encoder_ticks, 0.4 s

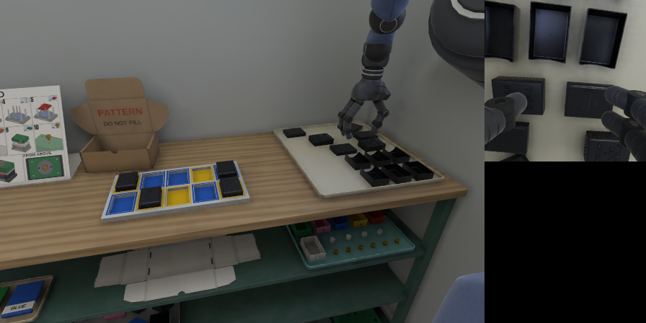R joints 27 135 -132 103 5 25 64, -266 -875 91, 1 0 -100, 100 0 1, 84, tips 0 -54 176, 15 53 178, -15 53 178. Torso joints 736. Base. Camera 337 -80 498, -20 -85 -49, -97 24 -2
2359,3580,551,3225,2108,2333,2780,84,0,-54,176,15,53,178,-15,53,178,736,0,0,2048

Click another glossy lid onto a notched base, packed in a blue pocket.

2417,3564,460,3143,2140,2374,2750,84,0,-55,176,15,53,178,-15,53,178,736,0,0,2048
